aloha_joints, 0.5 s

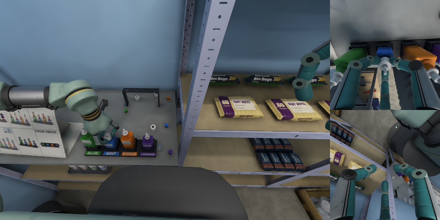R joints -29 130 89 124 -79 131 119, 228 -219 1315, 0 0 -100, -8 100 0, 45, tips 0 -31 147, 26 15 146, -26 15 146. L joints 96 58 -109 131 -124 92 -16, 370 260 948, 0 0 -100, 47 -88 0, 23, tips 0 20 145, 17 -10 145, -17 -10 145. Torso joints 412. Base. Camera 102 3 1444, 65 2 -76, 4 -100 0
[1.677, 1.004, -1.904, 2.281, -2.172, 1.611, -0.279, 0.16, 0.000, 0.020, 0.145, 0.017, -0.010, 0.145, -0.017, -0.010, 0.145, -0.510, 2.269, 1.552, 2.160, -1.378, 2.281, 2.075, 0.32, 0.000, -0.031, 0.147, 0.026, 0.015, 0.146, -0.026, 0.015, 0.146, 0.412, 0.000, 0.000, 0.000]

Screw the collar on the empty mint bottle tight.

[1.814, 0.969, -2.091, 2.277, -2.102, 1.470, -1.559, 0.06, 0.000, 0.004, 0.138, -0.001, 0.002, 0.134, 0.003, 0.001, 0.134, -0.513, 2.267, 1.553, 2.164, -1.376, 2.277, 2.079, 0.32, 0.000, -0.031, 0.147, 0.026, 0.016, 0.147, -0.026, 0.016, 0.147, 0.413, 0.000, 0.000, 0.000]
